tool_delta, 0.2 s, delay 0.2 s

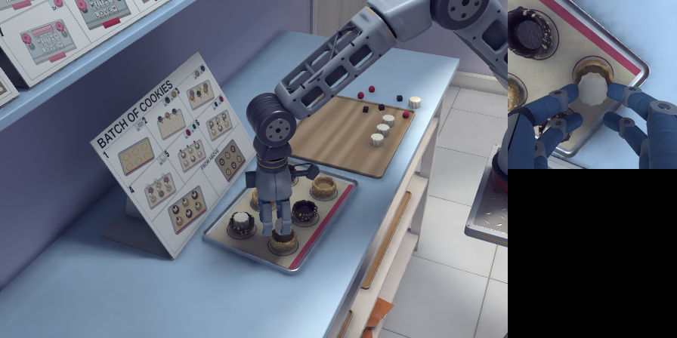R 5 814 893, 0 100 0, 12 0 -99, 28, tips 18 -21 147, 18 23 146, -18 20 145, -18 -20 146. Camera 1743, -3 60 80, 100 5 0

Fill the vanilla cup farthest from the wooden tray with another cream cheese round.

R500500521500500500502t500499500i500501500m500502500r500499500
